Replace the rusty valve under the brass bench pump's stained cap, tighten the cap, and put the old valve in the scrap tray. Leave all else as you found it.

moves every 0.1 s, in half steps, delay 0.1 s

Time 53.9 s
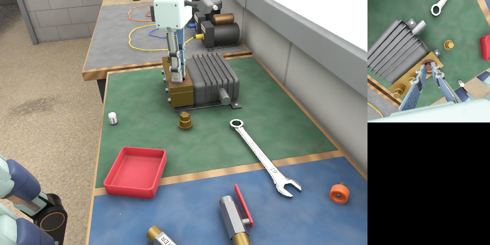C536 R495579419500600500473499404017e442451380

hold
hold
R502494501
R500484500
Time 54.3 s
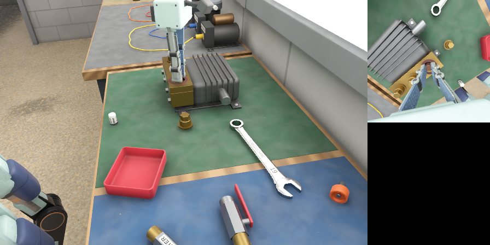C536 R495579419500600500473499404016e442451380

R500472500
R500464500
R500466500
R500468500
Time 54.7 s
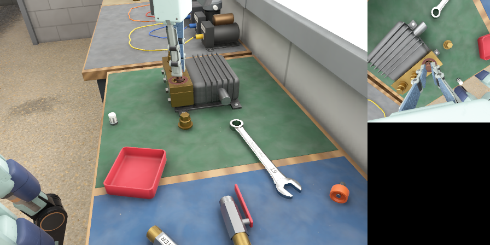C536 R495574419500600500473500404016e440449379

R500472500
hold
hold
hold
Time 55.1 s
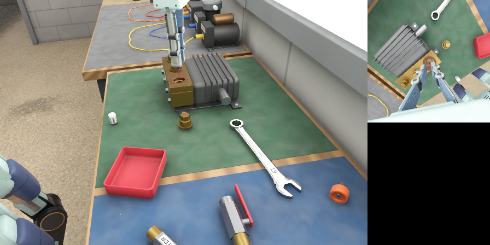C536 R495569419500600500473500404016e437447378

R498500499
R498496493
R496492486
R490494465
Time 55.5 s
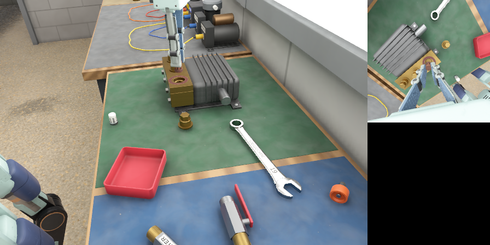C536 R495569419500600500473500404016e437447378

R481500438
R474508416
R470516405
R469522402
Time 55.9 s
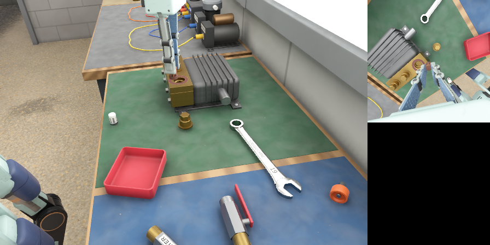C536 R491569406500600500473500404016e432443372

R469524402
R468526401
R469528402
R471532403
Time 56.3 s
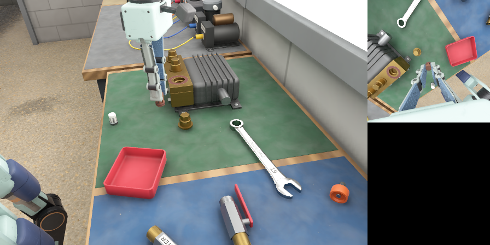C536 R484574384500600500473500404016e427440363

R471536403
R471538409
R474538419
R480536439
